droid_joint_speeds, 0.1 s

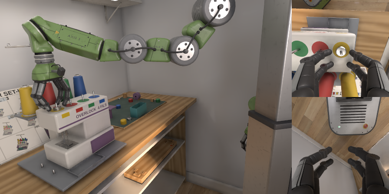R joints -28 -50 46 72 23 -81 -39, 229 -118 649, 0 0 -100, 0 100 0, 40, tips 18 -28 146, 18 28 147, -18 28 147, -18 -28 147. L joints 88 41 43 27 57 -143 -72, 105 781 1043, 2 1 -100, -77 64 0, 43, tips 18 30 147, 18 -30 147, -18 -25 146, -18 25 146. Torso joints 740. Base. Camera -594 520 1236, 96 -10 -27, -13 -99 -7

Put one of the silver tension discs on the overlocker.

[0.01, 0.00, 0.00, 0.00, 0.00, 0.00, -0.02, 0.68, 0.000, 0.000, 0.000, 0.000, 0.000, 0.000, 0.000, 0.000, 0.000, 0.000, 0.000, 0.000, -0.12, -0.01, 0.69, -0.52, 0.31, -0.40, 0.71, 0.83, 0.000, -0.019, 0.007, 0.000, 0.024, 0.001, 0.000, 0.022, -0.003, 0.000, -0.022, -0.003, 0.000, 0.000, 0.000, 0.00]
